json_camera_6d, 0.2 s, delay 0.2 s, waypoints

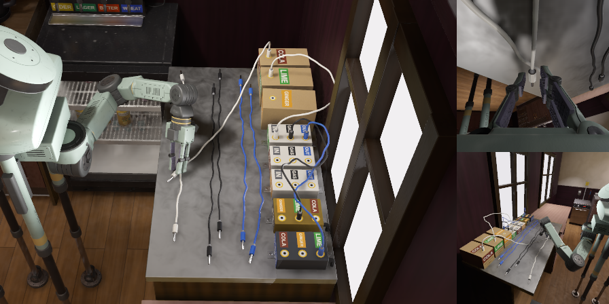R -173 49 1844, -12 95 28, 81 26 -53, 27. Base. Camera 1433, 3 -67 -74
{"arm": {"position": [-0.173, 0.049, 1.844], "rotation": [0.578, -0.162, 0.799, 0.807, 0.255, -0.532], "gripper": 0.027}, "base": [0.000, 0.000, 0.000]}

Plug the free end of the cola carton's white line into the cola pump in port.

{"arm": {"position": [-0.172, 0.052, 1.849], "rotation": [0.576, -0.163, 0.801, 0.809, 0.254, -0.531], "gripper": 0.027}, "base": [0.000, 0.000, 0.000]}
